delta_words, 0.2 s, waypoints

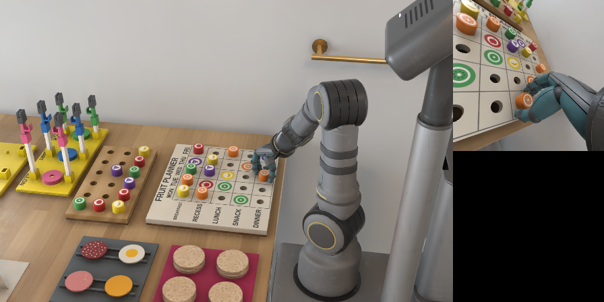R 96 947 1293, 0 100 0, -58 0 82, 37, tips 12 15 104, 20 64 105, 5 64 105. Base. Camera 984, 0 56 83, 100 1 0

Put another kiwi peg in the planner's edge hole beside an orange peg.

R up 5 open 3t500499500i500501500m500501500 B500500500
